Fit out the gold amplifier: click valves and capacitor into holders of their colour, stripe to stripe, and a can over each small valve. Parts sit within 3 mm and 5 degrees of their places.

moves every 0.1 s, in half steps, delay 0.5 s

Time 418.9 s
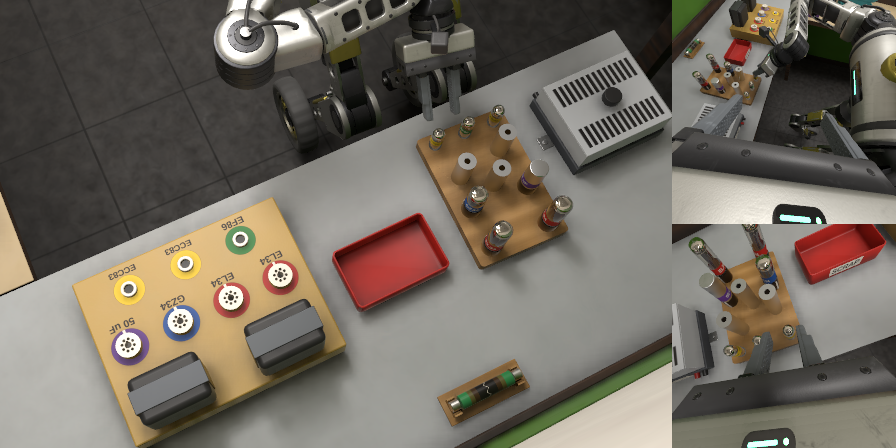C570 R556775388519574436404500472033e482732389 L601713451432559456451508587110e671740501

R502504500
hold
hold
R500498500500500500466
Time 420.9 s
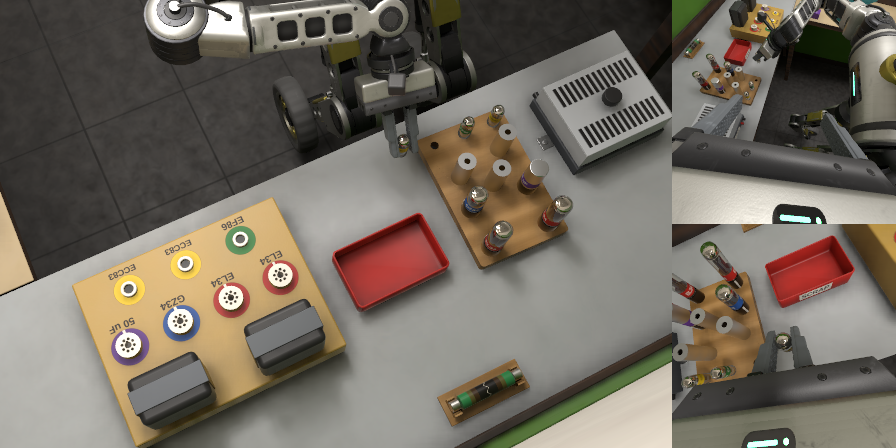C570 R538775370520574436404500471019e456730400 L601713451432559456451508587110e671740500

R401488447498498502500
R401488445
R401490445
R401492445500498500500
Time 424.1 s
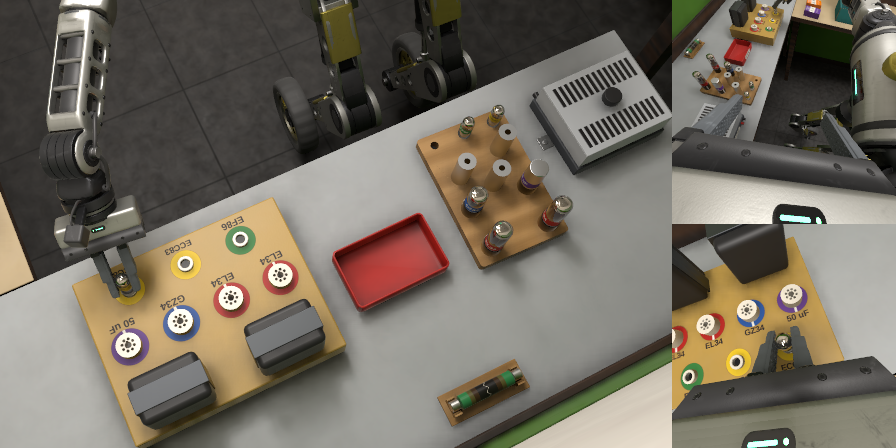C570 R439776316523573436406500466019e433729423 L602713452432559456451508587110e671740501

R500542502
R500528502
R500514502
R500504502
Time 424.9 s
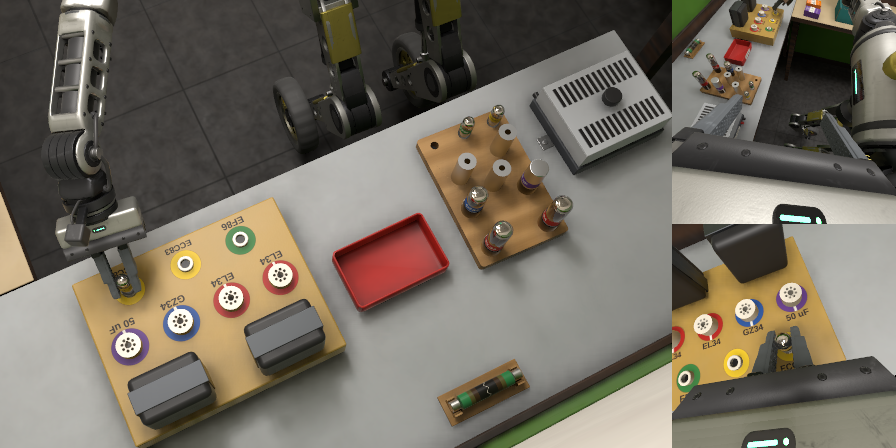C570 R439777316523572435406500467019e433729423 L602713452432559456451508587110e671740501

R500498502502500500514
hold
hold
hold
R500480504
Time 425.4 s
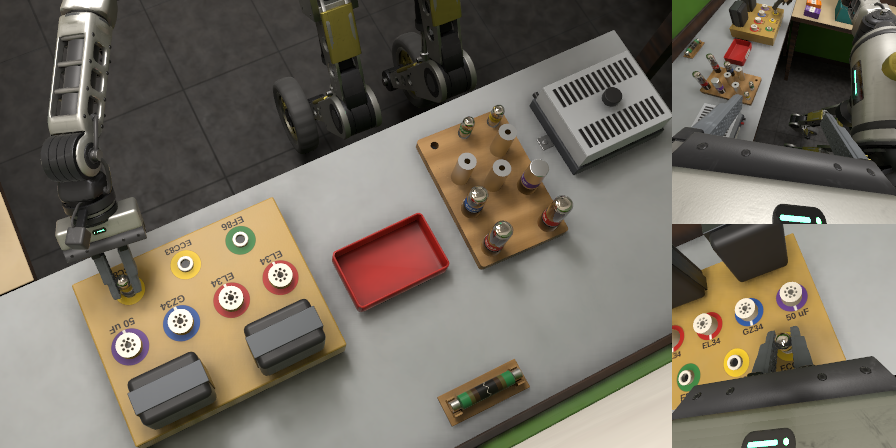C570 R439777316523574436406500466019e433729422 L601713451432559456451508587110e671740501

R501446512
R510420525
R528412536500498500500
R547422543
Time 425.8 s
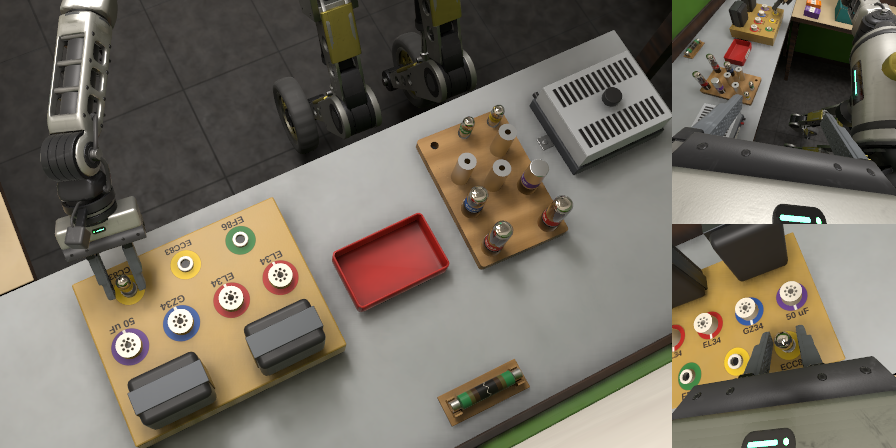C570 R438777316523574437406500466033e433729422 L601713451432559456451508587110e671740501

R569444551
R585468554500498500500
R593486554
R597498553502496500500
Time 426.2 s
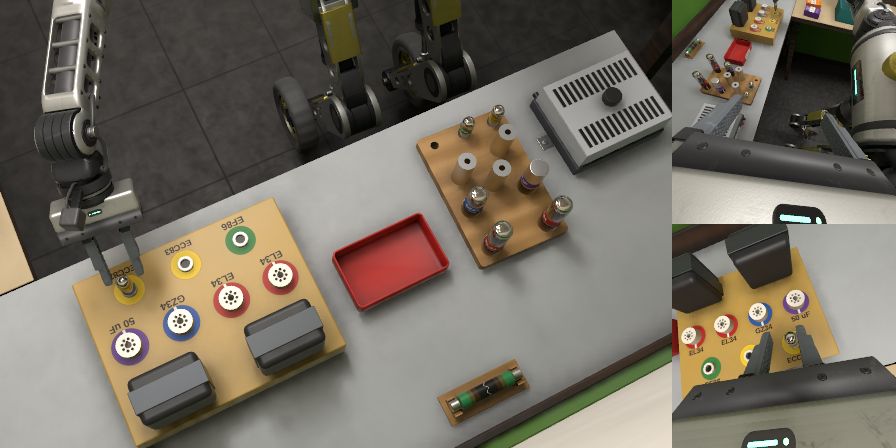C570 R440764320523574437406500466033e431727426 L601713451432559456451508587110e671740501

R599506553
R599508553
R599508553500496500500e498504498
R597510551e503506488
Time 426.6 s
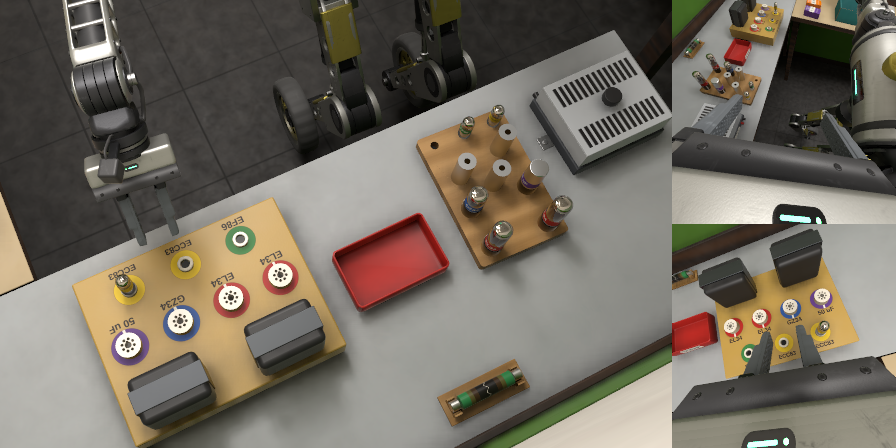C570 R455754331523574437406500465033e427725434 L602713451432559456451508587110e671740501

R597512551502496498500e507504480
R599514553e512502471
R597514551502496500500
R597514551
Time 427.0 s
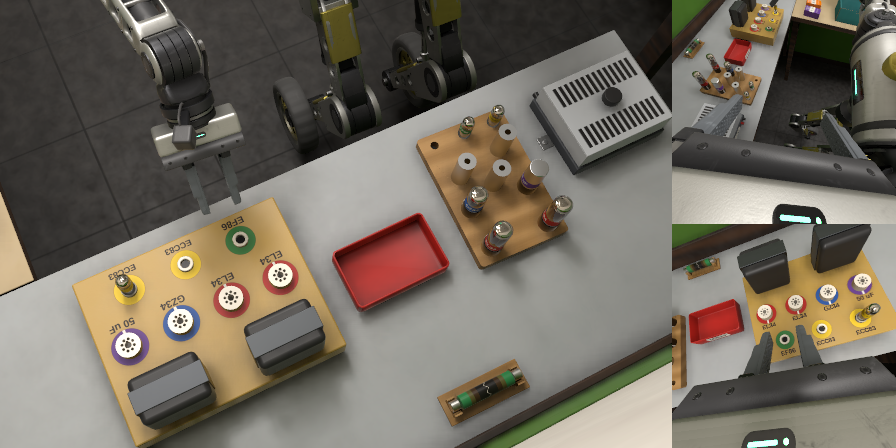C570 R476754343524574438407500464033e425724438 L602713451432559456451508587110e671740501

R597518551500496500500
R597520553
R595520550502498500500
R595520550502496500500e557508422
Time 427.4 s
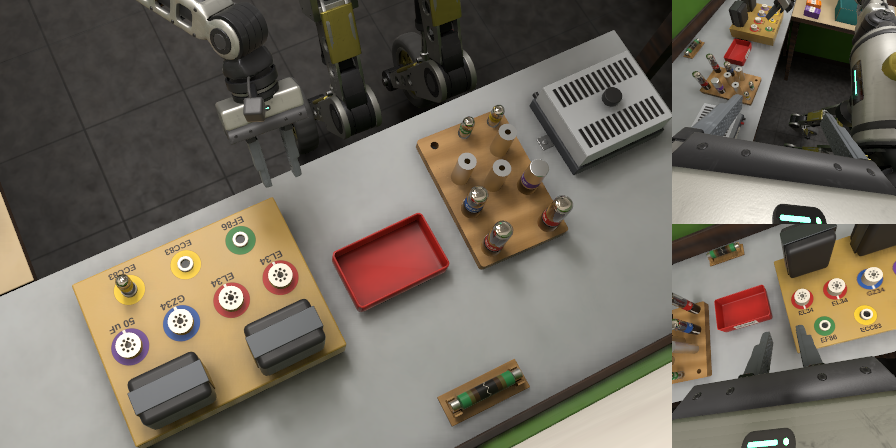C570 R497757354526575439408500462033e427725434 L601713451432559456451508587110e671740501

R597522551e572506419
R595522550
R595524550502498498500
R595526550502496500500
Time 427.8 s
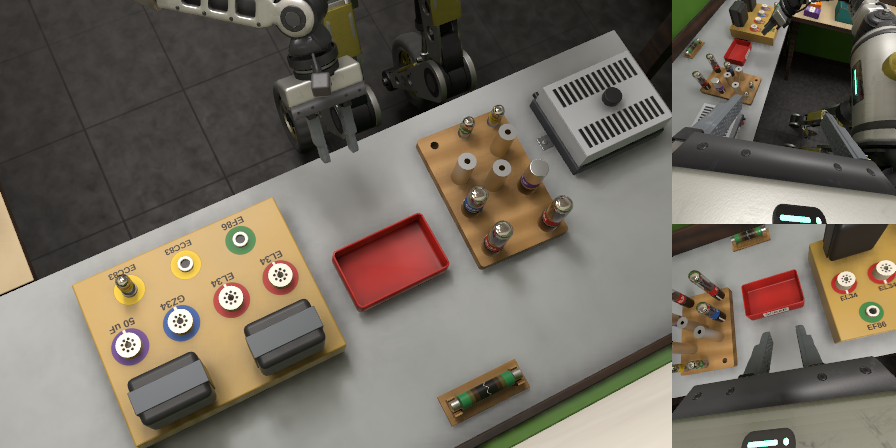C570 R518761365527575439409500459033e433727422 L601713451432559456451508587110e671740501

R595526550500496500500
R595528550e622518450
R595528550500498500500
R591526550
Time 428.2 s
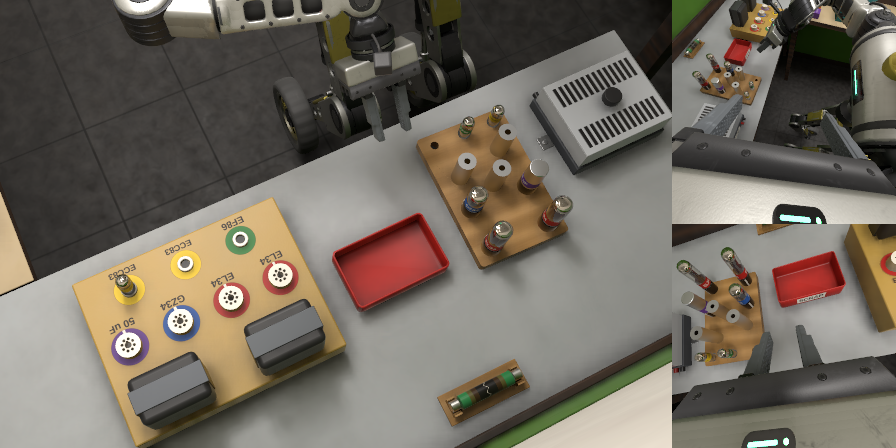C570 R538765376528575440409500458033e449729405 L602713451432559456451508587110e671740501

R587526548502498500500
R577524541
R562522534500498500500e580496501
R541516523e550480499
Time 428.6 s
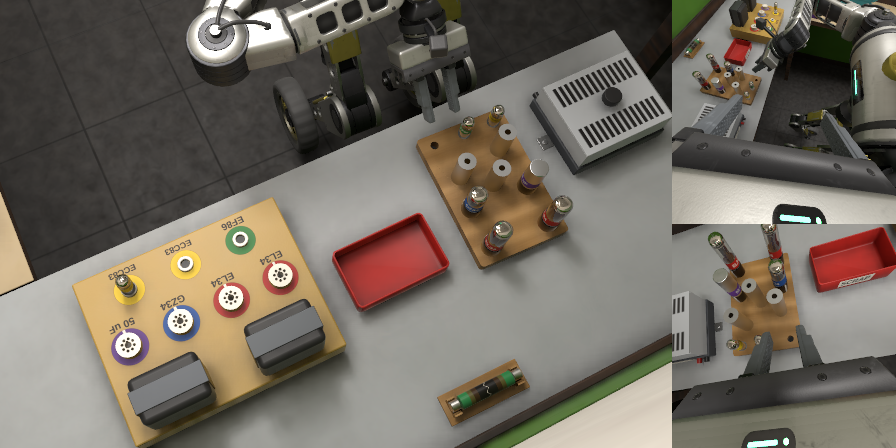C570 R558771387529575441410500456033e473734392 L601713451432559456451508587110e671740501

R517506509e520486499
R504502502e504498500
Re500498500
hold
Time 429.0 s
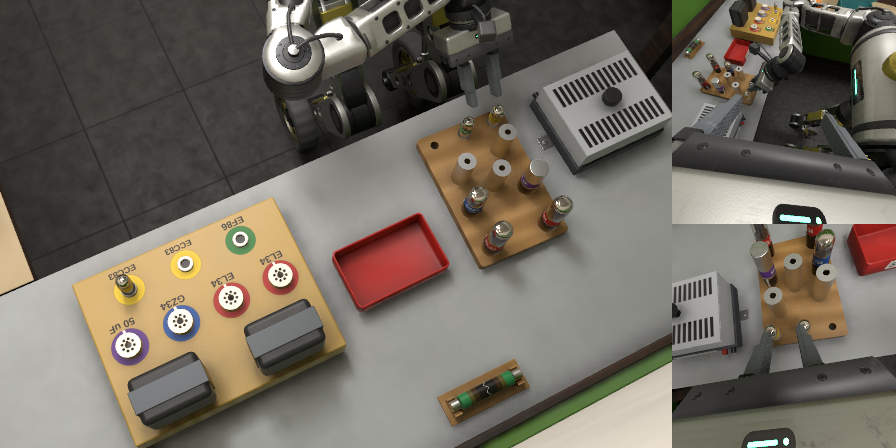C570 R576777397529576442411500455033e498739389 L602713451432559456451508587110e671740501

hold
R507518480
R516538463
R516546465
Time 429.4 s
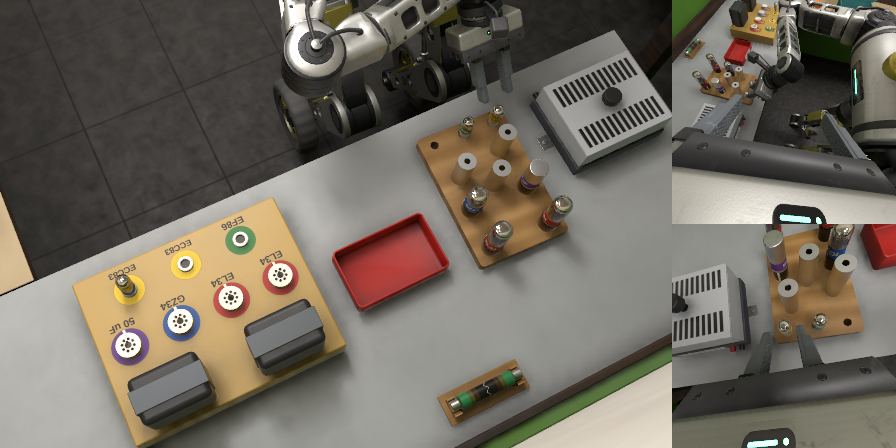C570 R579778399529576442411500455033e505737389 L601713451432559456451508587110e671740501

R509540479
R505526490
R502512498
R500504502
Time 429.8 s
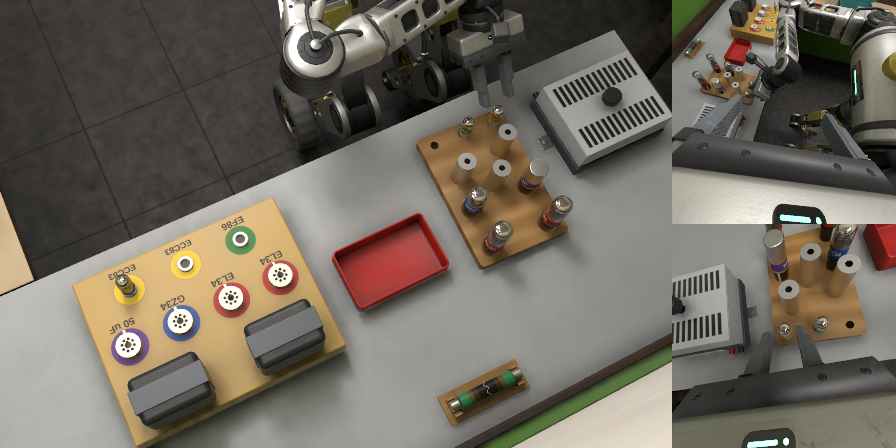C570 R581781396529576442411500455033e504737389 L601713452432559456451508587110e671740501

hold
hold
R500500500500500500466
hold
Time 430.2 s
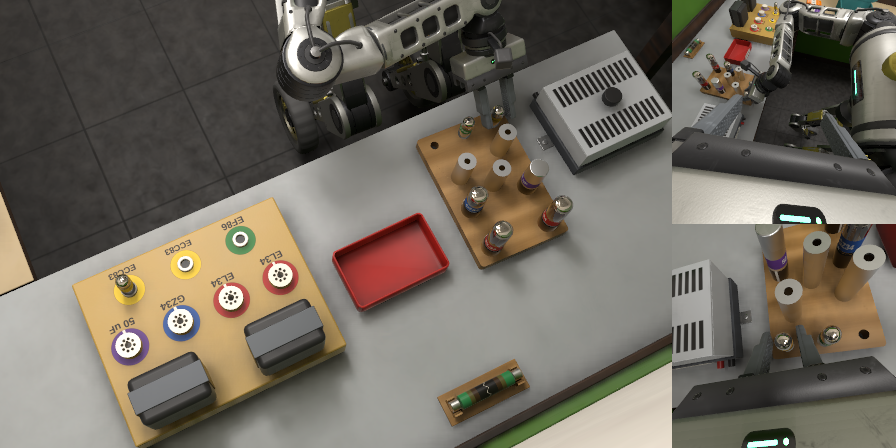C570 R583788392529576442411500455033e503741389 L601713451432559456451508587110e671740501

hold
hold
R500494500
R498470498
R492440495
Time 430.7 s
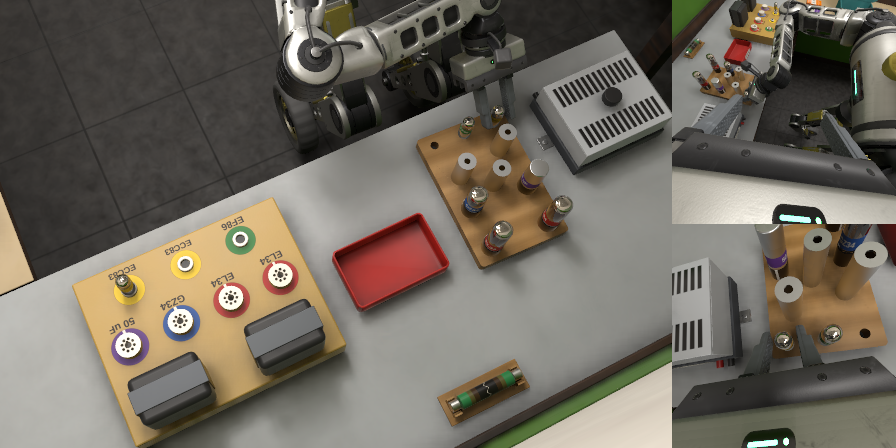C570 R583788393529576442411500455028e503741390 L602713451432559456451508587110e671740501

R475420486
R453414477e444450492
R432428463e414452496
R417448456500498500500e391464507
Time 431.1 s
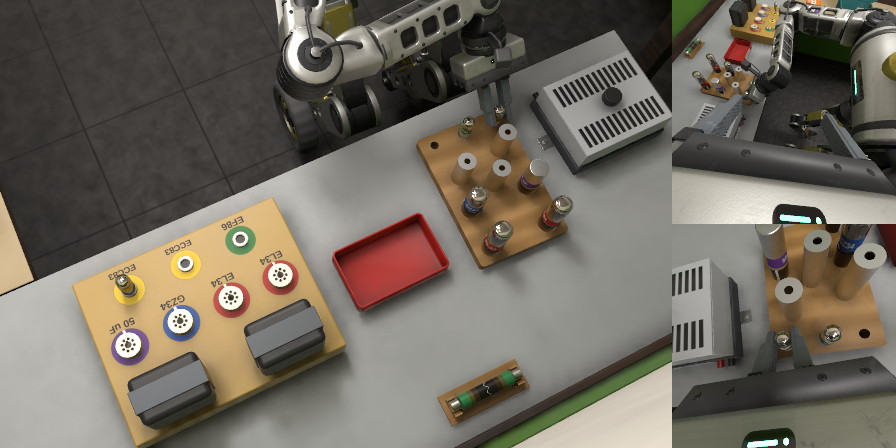C570 R583787393529576442411500455019e504741390 L602713451432559456451508587110e671740501

R407468452
R403480449
R403488449
R401492449500500500500
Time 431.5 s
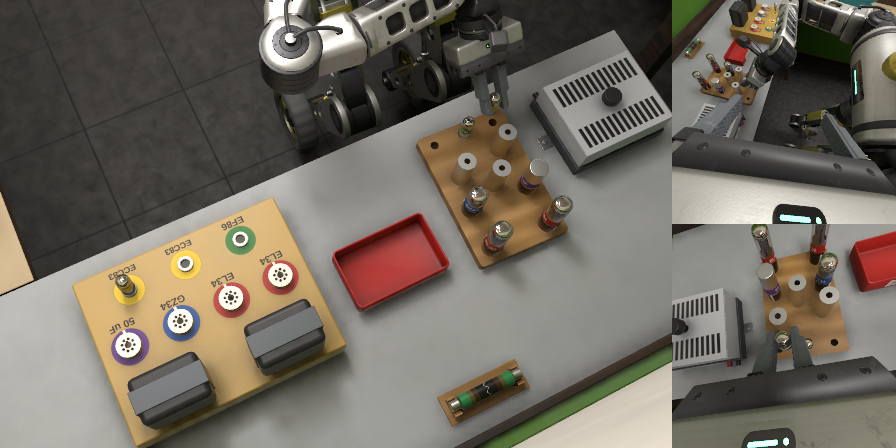C570 R576770389530576442411500454019e497733388 L602713451432559456451508587110e671740501

R401492447
R401494447
R401496447
R399500447500498500500
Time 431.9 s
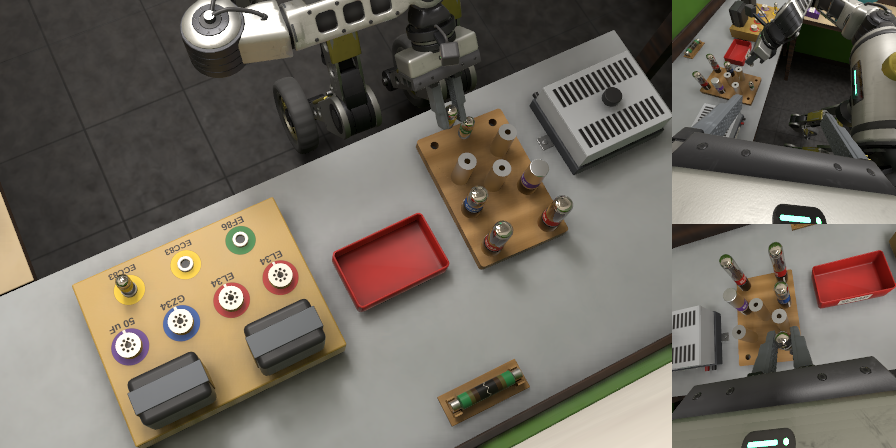C570 R556764378530576442411500454019e472728392 L602713451432559456451508587110e671740501

R399500447
R401502447
R403504447
R401506447
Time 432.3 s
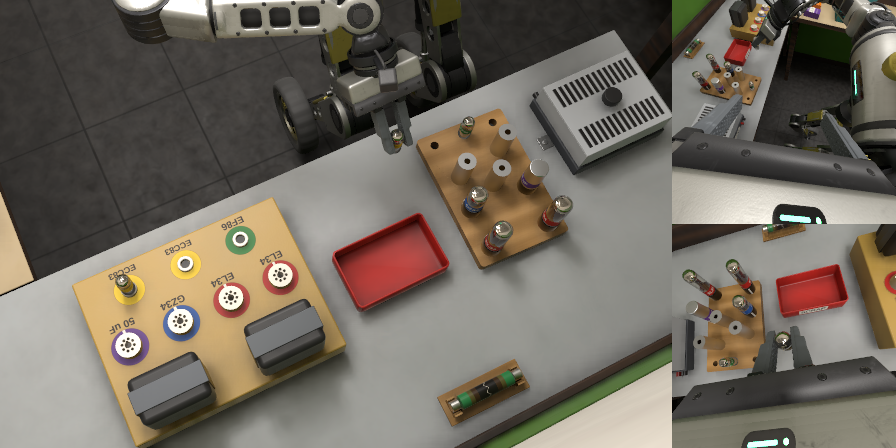C570 R534762367531576442411500453019e449728405 L602713451432559456451508587110e671740501

R401508449
R401512449
R401514449498498502500
R401514449
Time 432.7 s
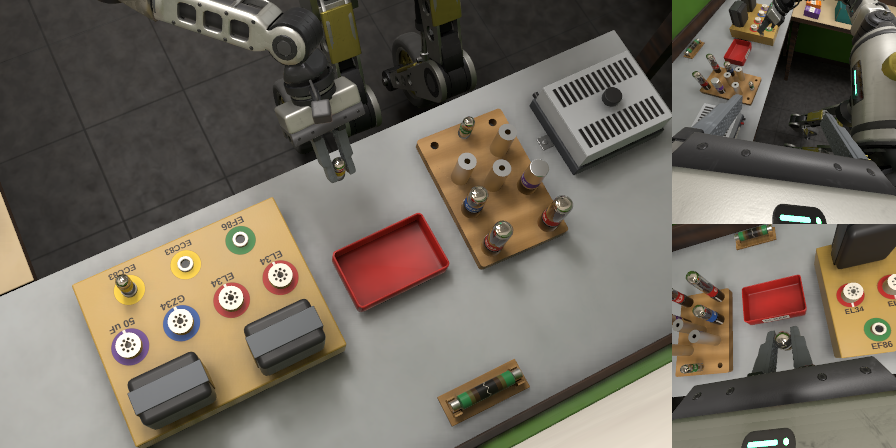C570 R513763355531576443412501453019e434727420 L602713451432559456451508587110e671740501

R401514449500498500500
R403516449
R411520452
R423520459
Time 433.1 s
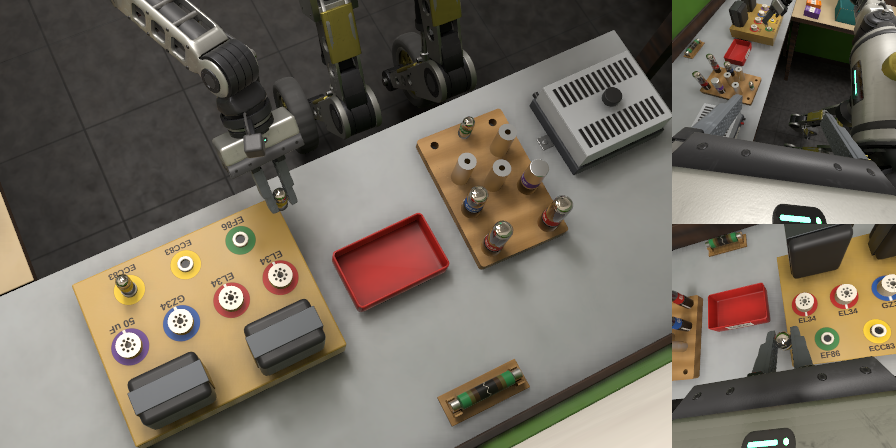C570 R492765344531576443412501453019e429726430 L602713451432559456451508587110e671740501

R438524468
R455524477
R479516489
hold
